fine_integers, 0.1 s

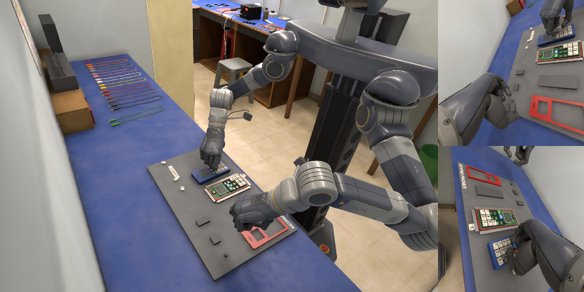R 417 -90 37, -2 1 -100, 70 71 -1, 4, tips 17 33 106, 18 61 108, 6 43 74, -10 40 66, -22 40 59. L 504 203 104, 0 0 -100, -65 76 0, 7, tips 18 -31 106, 18 -63 107, 7 -43 74, -10 -40 66, -22 -39 60. Base. Camera 805 496 673, -44 -66 -61, -85 53 4
41672,-9026,3709,-11793,-28890,-42,399,1749,3306,10601,1792,6109,10792,636,4300,7395,-987,3998,6598,-2160,3951,5901,50443,20312,10424,-10787,29504,-10,666,1753,-3135,10635,1829,-6258,10749,663,-4345,7413,-1014,-4007,6600,-2156,-3858,5974,0,0,0

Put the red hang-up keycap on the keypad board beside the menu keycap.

41344,-13474,3664,-6345,-30621,83,406,1754,3309,10601,1763,6065,10788,631,4316,7423,-990,3972,6610,-2133,3945,5840,50467,20339,10415,-10787,29503,12,667,1754,-3129,10704,1826,-6258,10743,663,-4349,7427,-1016,-4006,6585,-2114,-3875,5899,1,4,-1
